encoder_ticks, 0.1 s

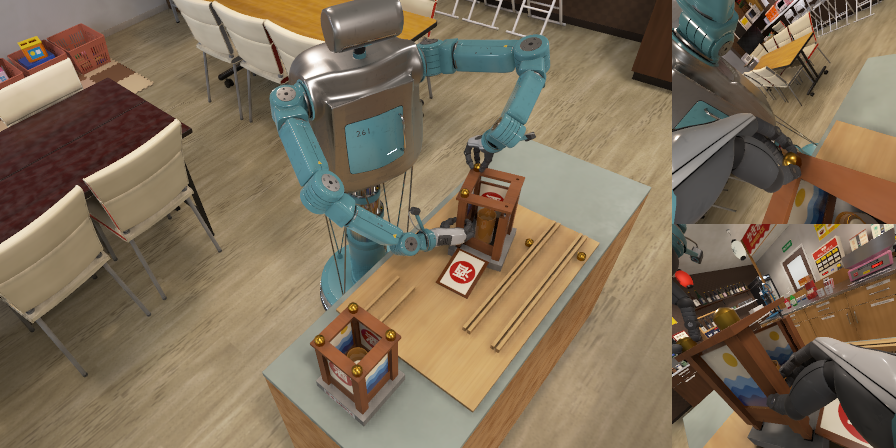R joints 79 10 -123 64 33 35 122, 436 118 959, -58 74 -34, 79 61 -1, 18, tips 16 29 124, 21 62 125, 4 64 125. L joints 110 40 -112 99 131 -96 -125, 363 216 1082, 2 -2 -100, 100 4 2, 13, tips 19 -35 124, 29 -64 126, 5 -62 125. Torso joints 381. Base. Camera 1279 -565 2101, -65 22 -73, 42 90 -10
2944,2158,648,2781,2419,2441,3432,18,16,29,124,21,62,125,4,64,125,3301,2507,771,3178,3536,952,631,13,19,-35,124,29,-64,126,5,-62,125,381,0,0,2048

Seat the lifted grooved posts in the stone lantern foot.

2941,2155,646,2774,2418,2446,3433,3,19,50,117,20,48,120,4,58,123,3299,2507,771,3178,3531,956,631,0,21,-67,108,23,-47,120,5,-44,116,381,0,0,2048
